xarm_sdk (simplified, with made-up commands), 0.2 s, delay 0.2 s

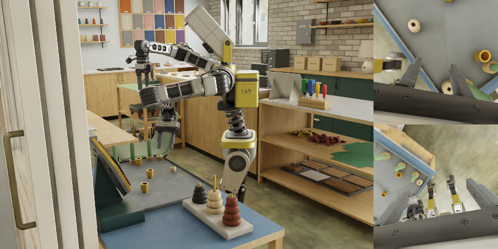R 465 -23 1183, 0 0 -100, 0 -100 0, 110. L 313 161 917, 4 42 -91, 99 -11 0, 52. Base. Camera -126 1788 1417, 19 -95 -23, -98 -19 -3
right.set_servo_cartesian([465.1, -23.3, 1182.7, 180.0, 0.0, 0.0])
right.set_gripper_position(850)
left.set_servo_cartesian([312.8, 161.5, 916.6, -179.7, -25.1, 83.8])
left.set_gripper_position(404)
base.move(0.0, 0.0, 0.0)

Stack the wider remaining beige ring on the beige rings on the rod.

right.set_servo_cartesian([465.0, -23.4, 1182.7, 180.0, 0.0, 0.0])
left.set_servo_cartesian([354.6, 111.0, 896.0, -179.9, -25.1, 50.2])
base.move(0.0, 0.1, 0.0)
